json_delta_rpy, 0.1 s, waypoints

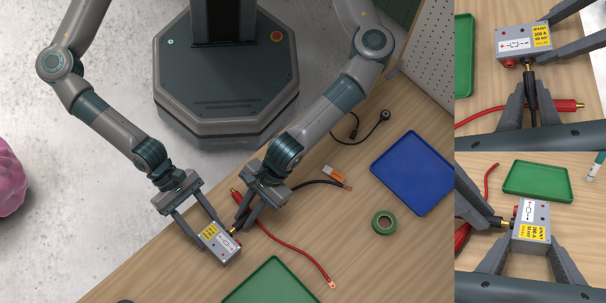R 857 -78 21, 63 53 -57, 64 -77 0, 60. L 825 11 30, 32 -38 -87, -76 -65 0, 21. Camera 1385 -49 1739, -40 2 -92, 5 100 -1

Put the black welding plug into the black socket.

{"right": {"position": {"x": -0.4, "y": -0.3, "z": 1.2}, "rotation": {"roll": 0.0, "pitch": 0.0, "yaw": -0.1}, "grip": 0.39}, "left": {"position": {"x": 8.0, "y": -10.3, "z": -0.3}, "rotation": {"roll": 0.0, "pitch": -0.1, "yaw": 0.0}, "grip": 0.00}}
